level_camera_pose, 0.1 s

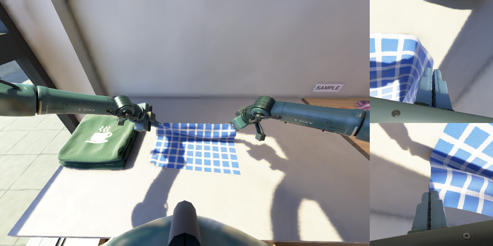R 235 442 483, -9 85 51, -86 20 -48, 2. L -135 441 493, 34 80 48, 0 -51 86, 2. Base. Head 0 41. Camera 1340, 0 66 75, 100 0 0
R559611371491585551414520452002 L466610373534580548500449586002 B500500500 E500500

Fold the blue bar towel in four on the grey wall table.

R559612364491585552419524446000 L466611367534580550500447585006
